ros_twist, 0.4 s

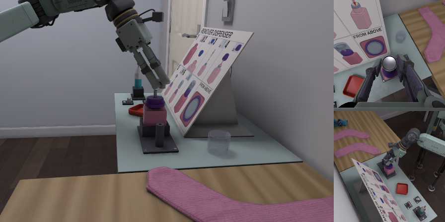R 651 -246 156, 36 -43 -83, -76 -65 0, 38. Camera 233 -787 293, 60 73 -31, 78 -62 4

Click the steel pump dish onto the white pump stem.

twist: {linear: {x: -0.016, y: 0.018, z: -0.001}, angular: {x: 0.00, y: 0.00, z: 0.00}}
gripper: {position: 0.029}
